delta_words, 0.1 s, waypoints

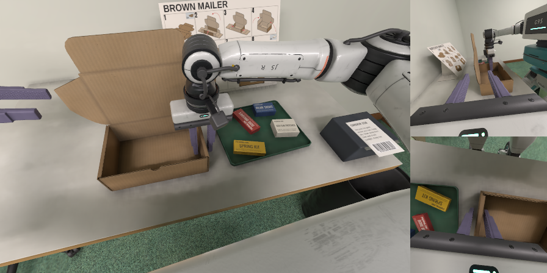R -7 405 276, 0 100 0, -98 0 -22, 30. L -366 252 288, 96 17 21, 22 -1 -98, 56. Base. Head -16 52. Camera 1234, 0 79 61, 100 0 0

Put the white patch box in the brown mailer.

R right 1 up 43 near 6 tipaway 0 L left 1 near 1 ccw 1 E498499
